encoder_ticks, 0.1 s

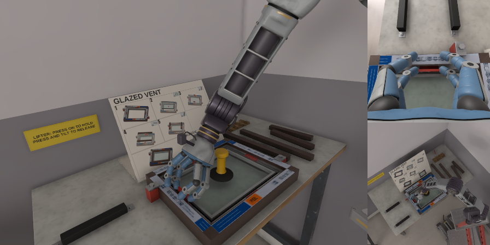R joints -51 43 108 77 36 -41, 540 563 61, -27 58 -77, 91 42 0, 44, tips 19 -30 147, 18 30 146, -18 31 146, -18 -31 146. Torso joints 445. Base. Camera 107 625 429, 91 -18 -37, -22 -97 -6
1471,2532,3272,2920,2461,1582,44,19,-30,147,18,30,146,-18,31,146,-18,-31,146,445,0,0,2048

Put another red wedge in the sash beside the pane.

1472,2538,3271,2923,2462,1575,44,19,-30,147,18,31,147,-18,20,144,-18,-20,144,445,0,0,2048
